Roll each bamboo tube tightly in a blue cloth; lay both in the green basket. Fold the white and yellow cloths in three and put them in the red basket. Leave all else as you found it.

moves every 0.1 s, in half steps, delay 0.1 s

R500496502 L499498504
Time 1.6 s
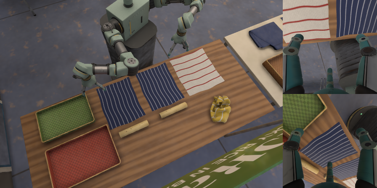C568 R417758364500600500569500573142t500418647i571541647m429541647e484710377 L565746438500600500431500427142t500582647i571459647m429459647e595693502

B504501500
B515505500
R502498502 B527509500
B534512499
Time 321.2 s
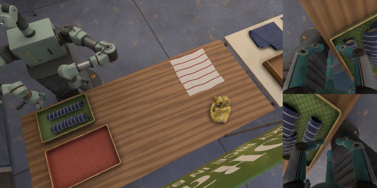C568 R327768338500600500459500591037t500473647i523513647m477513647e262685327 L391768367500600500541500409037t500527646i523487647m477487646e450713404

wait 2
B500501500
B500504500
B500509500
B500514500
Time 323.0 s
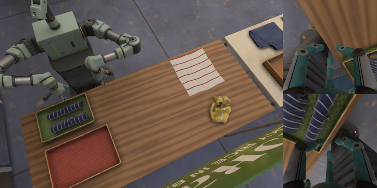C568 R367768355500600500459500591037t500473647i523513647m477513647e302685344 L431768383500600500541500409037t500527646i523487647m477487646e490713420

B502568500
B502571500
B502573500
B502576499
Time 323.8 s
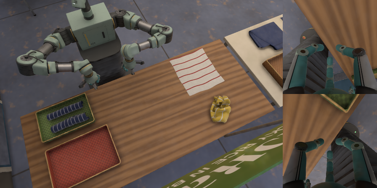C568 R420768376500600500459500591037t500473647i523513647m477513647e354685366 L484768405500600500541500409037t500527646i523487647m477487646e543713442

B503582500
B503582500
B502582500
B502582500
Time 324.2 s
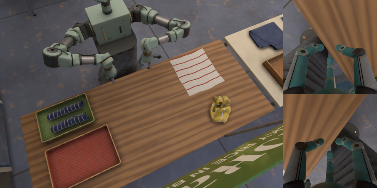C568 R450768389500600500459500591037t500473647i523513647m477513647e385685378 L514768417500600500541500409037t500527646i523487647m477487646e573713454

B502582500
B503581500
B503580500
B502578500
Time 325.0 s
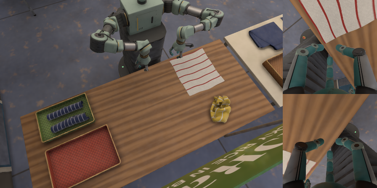C568 R508768413500600500459500591037t500473647i523513647m477513647e443685402 L572768441500600500541500409037t500527646i523487647m477487646e632713477

B502566499
B502563500
B502560500
B502557500
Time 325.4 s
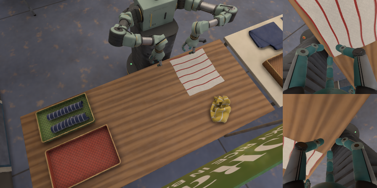C568 R533768423500600500459500591037t500473647i523513647m477513647e467685412 L597768451500600500541500409037t500527646i523487647m477487646e656713487

B502552500
B501548500
B501544500
B501540500
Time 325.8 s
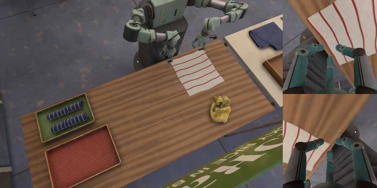C568 R553768431500600500459500591037t500473647i523513647m477513647e487685420 L617768459500600500541500409037t500527646i523487647m477487646e676713495

B501536500
B501531500
B501526500
B501521500
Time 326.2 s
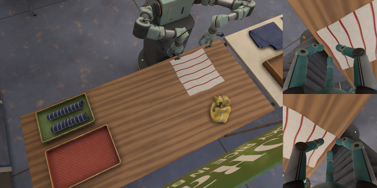C568 R566768436500600500459500591037t500473647i523513647m477513647e501685426 L630768465500600500541500409037t500527646i523487647m477487646e690713501

B500516500
B500511500
B500506500
hold
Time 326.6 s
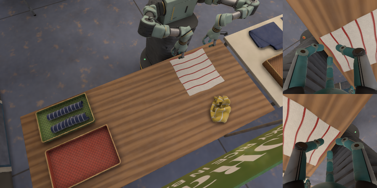C568 R573768439500600500459500591037t500473647i523513647m477513647e507685428 L637768467500600500541500409037t500527646i523487647m477487646e696713504

hold
hold
R499508506 L493506505
R500518512 L490518508
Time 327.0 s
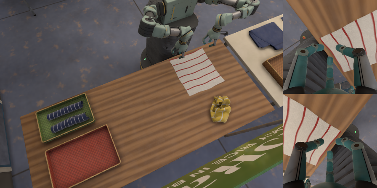C568 R573768439500600500459500591037t500473647i523513647m477513647e508685428 L637768467500600500541500409037t500527646i523487647m477487646e697713504

R500532520 L484532511
R500542522 L481542513
R499550524 L477550512
R497556524 L477556514
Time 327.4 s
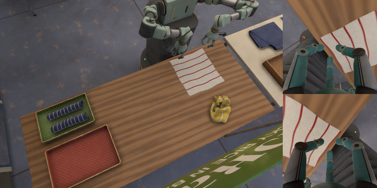C568 R573772441500600500459500591037t500473647i523513647m477513647e509687427 L635772468500600500541500409037t500527646i523487647m477487646e696715502

R498560522 L479560512
R498562522 L482562511
R501564518 L486562510
R501564516 L488562508
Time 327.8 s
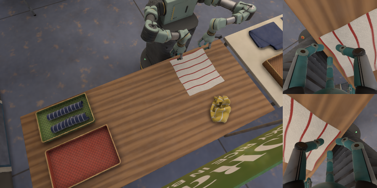C568 R573782444500600500459500591037t500473647i523513647m477513647e513693424 L632782470500600500541500409037t500527646i523487647m477487646e695722500

R502560513 L490558508
R500554508 L493554507
R499544506 L495542505
R499532504 L495532503
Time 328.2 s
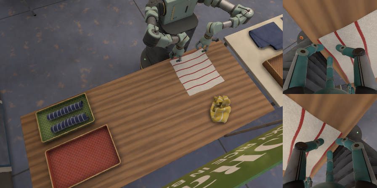C568 R573792446500600500459500591038t500473647i523513647m477513647e516700421 L630792471500600500541500409037t500527646i523487647m477487646e694729499

R499520504 L497520504
hold
hold
hold
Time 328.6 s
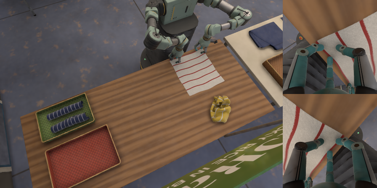C568 R573796447500600500459500591038t500473647i523513647m477513647e517704420 L630796471500600500541500409037t500527646i523487647m477487646e694732499

hold
L500498502
R500500502 L500500502
R500502502 L500504502
R500504502 L500506502
R500506502 L500506502
R498506502 L500506502
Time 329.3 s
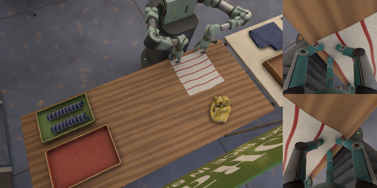C568 R573797447500600500459500591038t500473647i523513647m477513647e517705420 L630797471500600500541500409037t500527646i523487647m477487646e694732499

R498506502
Ri500501500
hold
Lm500499501
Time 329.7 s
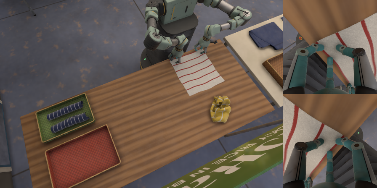C568 R573797447500600500459500591037t500473647i523513646m477513646e517705420 L630797471500600500541500409037t500527646i523487646m477487646e694733499

Rm500501501
hold
Li501499501
Ri500502501 Lm500499501
Rt500504500i497499501m503499501 Lt500497501i497501501m503501501
R498504500t500505500m504498500 L500504502t500496500i496502500m504502500
Rt500505500i496498500m504498500 Lt500495500i496502500m504502500
R498502500t500505500i496498500m505498500 L500504502t500494500i495503500m505503500
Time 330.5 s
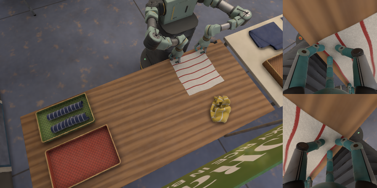C568 R573797447500600500459500591032t500477647i521512646m478512647e517705420 L630797471500600500541500409032t500524647i521488647m478488647e694733499

Rt500505500i496498500 L500502502t500495500m502501500
Rt500505500i496498500m500501500 Lt500495500i496502500m501500500
R498504502t500505500i496498500m500501500 Lt500495500i496502500m500499500
Rt500505500i496498500 L500504502t500495500i496502500
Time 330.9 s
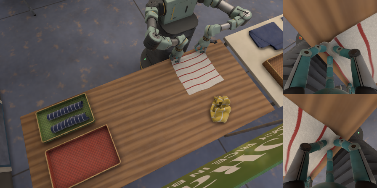C568 R573797447501600501459500591024t500483647i516510646m479512647e517705420 L630797471500600500541500409024t500518647i516491646m479488647e694733499

R498502502t500505500i496498500 Lt500495500i496502500
Rt500505500i496498500 Lt500495500i496503500
Rt500505500i496498500 Lt500495500i496503500
R498504502t500505500i496498500 L500502502t500495500i496503500
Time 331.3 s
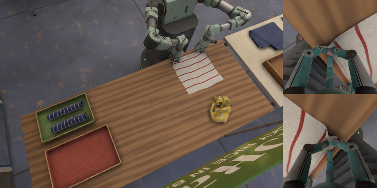C568 R573797447501600500459500591017t500489647i512507646m479512647e517705420 L630797471500600500541500409017t500512647i512493647m479488647e694733499

Rt500505500i496497500 Lt500494500i496503500
Rt500505500i496497500 Lt500494500i495503500
R498502502t500506500i500499500 Lt500498499i498502499m502501499
Rt500512494i486491492m514492494 Lt500486492i484510489m516510492
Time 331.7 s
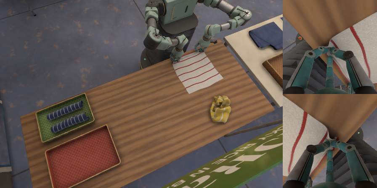C568 R573797447500600500459500591013t500493647i510507647m479512647e517705420 L630797471500600500541500409014t500508648i510493648m479487647e694732499

Rt500522485i473483479m528484483 Lt500476484i472518477m529517482
Rt500529477i464477467m535480474 Lt500469478i465522467m535520474
Rm528483478 Lt500471479m530518477
Rm522485482 Lm524514482
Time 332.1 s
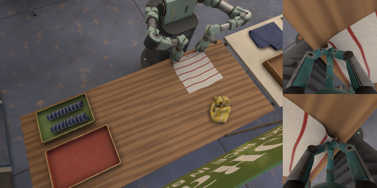C568 R573797447500600500459500591000t500495647i508508646m496505639e517705420 L630797471500600500541500409002t500505646i505491646m491494641e694732499

R498504502m513489489 Li469524469
Rt500528479m500496501 L501504504
R498502502m496499505
Rt500526481i470472470m497499504
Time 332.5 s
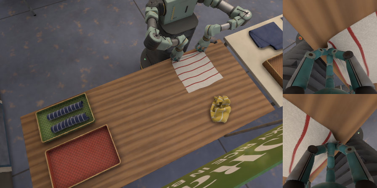C568 R573797447500600500459500591002t500499644i501513645m513496627e517705420 L630797471500600500541500409002t500505646i505491646m490494641e694732499

Ri478472474m497498503
R498502502t500525482i484476480m498498503 L501502504
Rt500526481i484476479m499498503
Rt500526481i483475479m500498502
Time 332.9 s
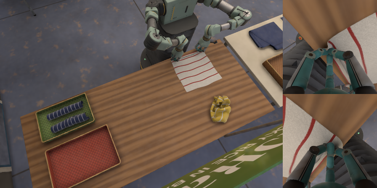C568 R573798447500600500459500591004t500502645i488509638m513494627e517705420 L630797471500600500541500409002t500505646i505491646m490494641e694732499

L500504502
R500500502t500521483i489477483m497501505
R500500502t500521484
R500502502
Ri489477482m497501505
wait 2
R500496502 L502496502
R500490500 L502490500502500500500
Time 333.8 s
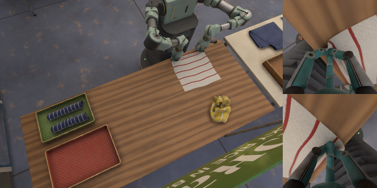C568 R573798447500600500459500591013t500506643i483507636m517492625e517706420 L630797471500600500541500409002t500505646i505491646m490494641e694732499

R500482498502500500500t500521483 L502480498
R501474496 L503472494504500503500
R499470494504500503500 L504466491
R500466492504500503500t500520484 L505462487506500503500i474523471
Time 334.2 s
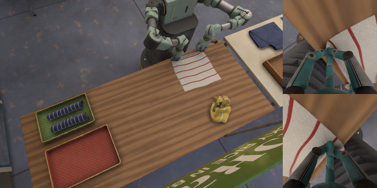C568 R573796446500600501459499591013t500506643i482506636m516491625e517704420 L630795471500600501541501409000t500505646i501492645m490494641e694731499

R502468490506500503500 L505464483
R503468486506500503500 L506466479508500501500
R503470482507500503500 L509468475507500503500
R504472478507500503500 L509468473507500503500
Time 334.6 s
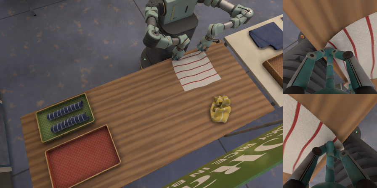C568 R574792445498600503459496591013t500506643i482506636m517491625e516701421 L631789468498600504541504409000t500505646i501492644m490494641e694728498

R505474474507500503500 L510470469506500503500
R507476473507500503500 L510474469506500503500
R507478473507500503500 L510478467506500503500
R507482473507498503500t500521483 L510482467507500503500
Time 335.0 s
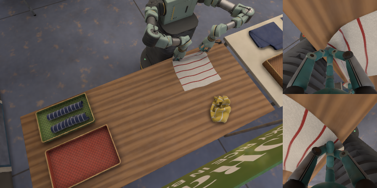C568 R575788441497600508459492591013t500506643i483506636m517491624e515699422 L632785463496600508541508409000t500505646i500492644m490494641e693724497

R509484473507498503500 L513484466507500503500
R508488471507500503500 L513486466507500503500
R507490473507500503500t500520485 L512490468507500503500
R507492473506500503500 L510492469
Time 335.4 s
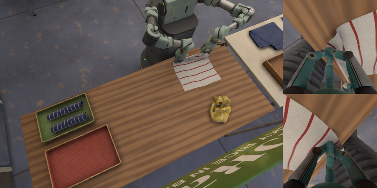C568 R576785436495599512459487590014t500507642i482506636m517491625e515699422 L634783458494599512540513409000t500505646i500492644m490494641e692722496

R506494479506500503500t500520484 L509494475506500501500
R505496483 L506494481
L504496489
hold
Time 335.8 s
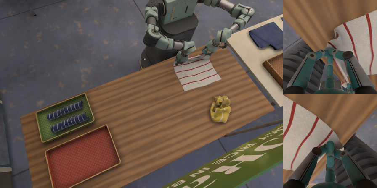C568 R577785432493599515460483590013t500506643i482506636m517491624e516700422 L636782453493599515540517410000t500505646i500492644m490495641e690721493

hold
hold
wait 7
R501498496502500500500 L503498496502500502500
R504498491504500501500 L504498489504500503500
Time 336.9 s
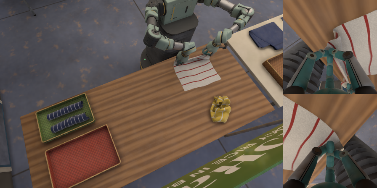C568 R577785432493599516460483590014t500507642i482506636m517491624e516700422 L636782452493599516540517410000t500505646i500492644m490494641e689721493

R505500485506500501500 L508500481506500503500
R508502479507500503500 L509502475506500503500
R508506477507500503500 L510504469507500503500
R511508476507500503500t500519485 L510508467507500503500
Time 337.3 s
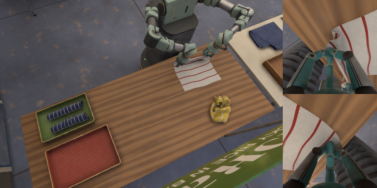C568 R578785430492598518460480589014t500507642i482505636m517491624e517701421 L637782450492598518540520410000t500505646i500492644m490495641e688721492

R509508475507500503500 L512510468507500503500
R508510477509500504500 L512512470507500503500
R508512479509500504500 L510512471507500503500
R508512481507500503500 L509514473507500503500
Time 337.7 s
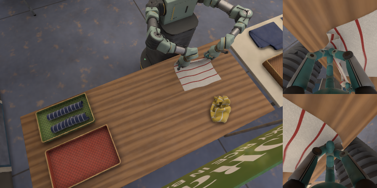C568 R580786426490597523460475588014t500507642i482505636m517491624e520704420 L639784445490597522539524411000t500505646i500492644m490495641e685721489

R507514483507500503500 L509518475507500503500
R505516483506500503500 L508520477507500503500
R505520485506500503500 L508524479
R505522485506500503500e525524497 L506526481506500503500
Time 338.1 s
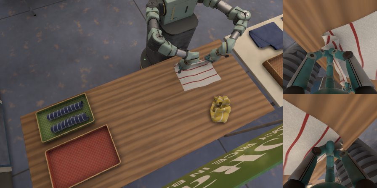C568 R581789423488595527461470587014t500506642i483505636m517491624e523707420 L640787440488596527539529413000t500505646i500492644m490495641e682723486

R504524489e525522497 L505528483506500503500
R502522490504500503500 L505526487
R501518492504500503500 L504522489504500501500
R501514494 L503518493
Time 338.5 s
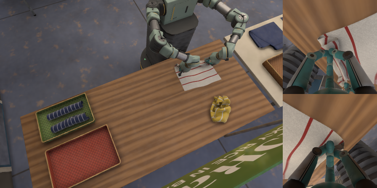C568 R582792420487595530461468586014t500507642i482505636m517490624e526710419 L641791437486595530538533413000t500505646i500492644m490495641e679725483

R500508498502500500500 L501512496502500500500
L500504500
hold
hold
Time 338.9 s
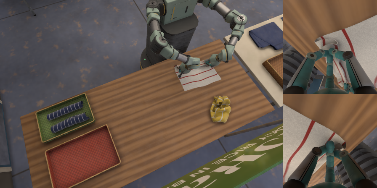C568 R582795419486594531462466586014t500507642i483505636m518491624e527712419 L641794436486594531538534414000t500505646i500492644m490495641e678727482

Rt500520484
hold
L502498502
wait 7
Rm495502507
hold
hold
Rm495502506
hold
hold
hold
Rt500516487i490482485m493503508 Lt500475482i476521474m522513484
Rt500502495i503489497m483509515 L502496502t500490492i489513488m512507494
R500496500t500481504i523501508m469517521 Lt500509499i509502499m498498503
